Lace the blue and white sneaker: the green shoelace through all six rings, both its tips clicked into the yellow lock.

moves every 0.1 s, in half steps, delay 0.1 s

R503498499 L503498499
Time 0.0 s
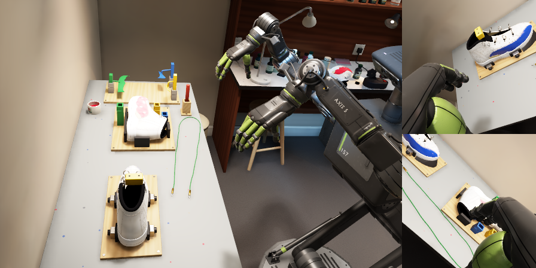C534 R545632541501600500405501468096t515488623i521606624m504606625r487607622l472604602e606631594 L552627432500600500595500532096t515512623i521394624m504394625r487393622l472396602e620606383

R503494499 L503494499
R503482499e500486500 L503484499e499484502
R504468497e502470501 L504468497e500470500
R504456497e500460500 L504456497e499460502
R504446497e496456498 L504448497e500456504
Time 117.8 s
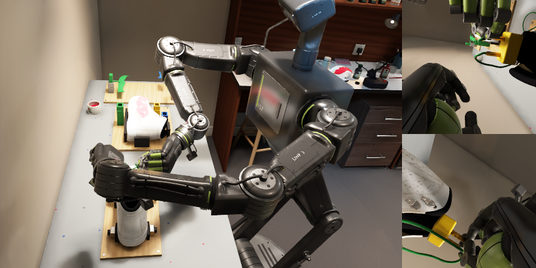C534 R472654422404520478525510404000t517540606i519551608m506545562r490543555l478542550e486605519 L449649411440574531476521405006t517468606i518438608m506457574r490460566l478461559e543618373

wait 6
Ri507472472
Rt506525480i507475476m500499501r500499502l500499501
Rt503511490i503489489m500501503r500500503l501498503
Rt501496500i499506498m500499509r500499506l500499506
Rt501491500i499512499m500499510r500498506l501498506
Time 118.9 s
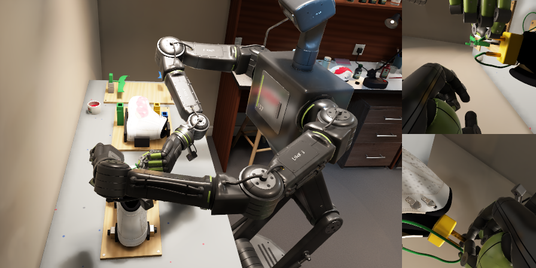C534 R472654422404519478525510404000t517540606i519551608m506545564r490543557l478541551e486606519 L449649411440574531476521405006t517468606i518438608m506457574r490460566l478461559e543618373

Rt501490502i498512500l500499504
Rt500491501m500499504r500500502
Rt500497501i500502501r500500502l500500502
Rm500500501
R501496503t500501500i500499500r500500502
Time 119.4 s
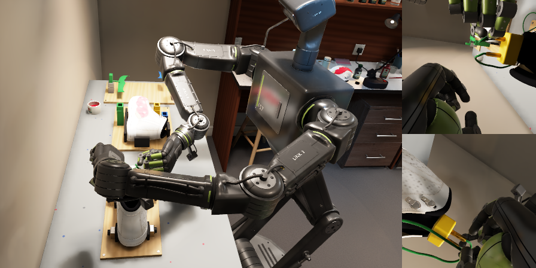C534 R472654422404519478525510404009t518530607i518564608m506543574r490541563l478539557e486606519 L449649411440574531476521405006t517468606i518438608m506457574r490460566l478461559e543618373

R504492502r500500502l501500501 Lt500501500i500499500
R511488504r500499501 Lt499513501i498487500
R519488506r500499501
R527484510 L504496502t499511501
R531478515 L504494502t500504499
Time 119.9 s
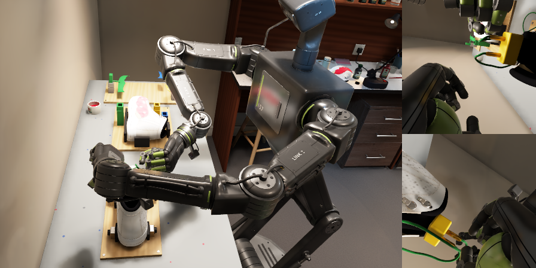C534 R474652422404519478525510404008t518531607i518563608m506543574r490540566l479539559e486605519 L449649411440574531476521405020t517477607i517428608m506457574r490460566l478461559e543618373

R531472523 L505488498t500501499i500499500
R529468534t500499500i500501500e500476516 L508480493
R530462550t499488500i499512500e499468531 L513470489
R531456565e499466547 L517460486
R531452574i499509500e503464557 L518454480
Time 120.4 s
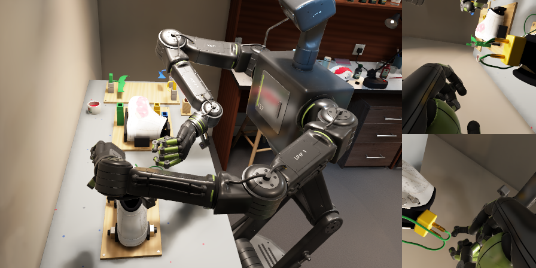C534 R482644429405519477525510404012t517528607i517566608m506544574r490540566l479539559e486599523 L451645409440574531476521405025t517481607i516425608m506457574r490460566l478461559e544617372

R529450573 L519454481
R520450559 L518454480
R510458540 L516462484
R502468522 L512472486
R498480508 L507482490
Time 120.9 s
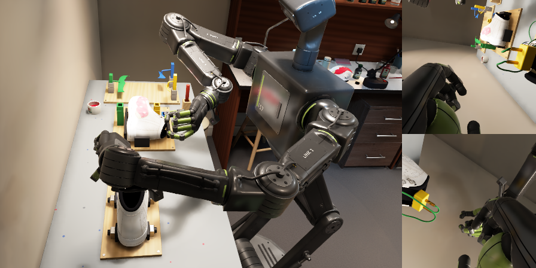C534 R488632446405519477525510404026t517519607i517575608m506544574r490540566l479539559e487590537 L455633403440574531476521405025t517481607i516425608m506457574r490460566l478461559e548612369

R498488504 L504490497
L504494502
hold
R502498501
hold
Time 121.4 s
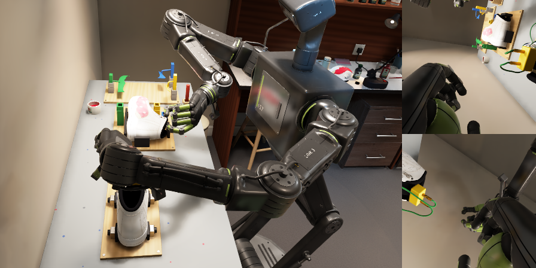C534 R487629447404520478524510404026t517519607i517575608m506544574r490540566l479539559e488588539 L456631402440574531476521405025t517481607i516425608m506457574r490460566l478461559e549611368

hold
hold
hold
hold
hold
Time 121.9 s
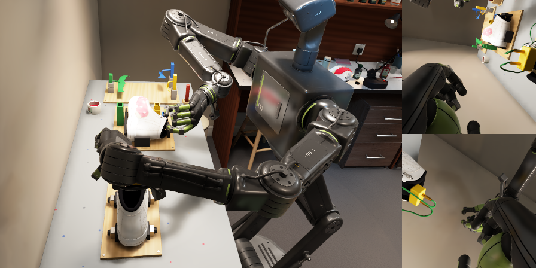C534 R487629446404520478524510404026t517519607i517575608m506544574r490540566l479539559e488588539 L456631402440574531476521405025t517481607i516425608m506457574r490460566l478461559e549611368

hold
hold
hold
hold
hold
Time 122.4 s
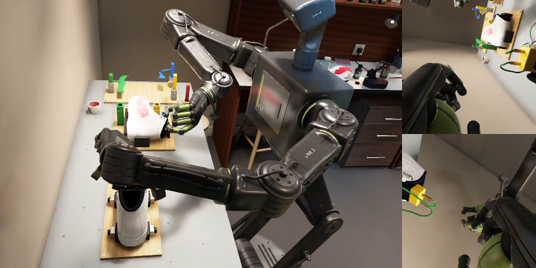C534 R487629446404520478524510404026t517519607i517575608m506544574r490540566l479539559e488588539 L456631402440574531476521405025t517481607i516425608m506457574r490460566l478461559e549611368

done
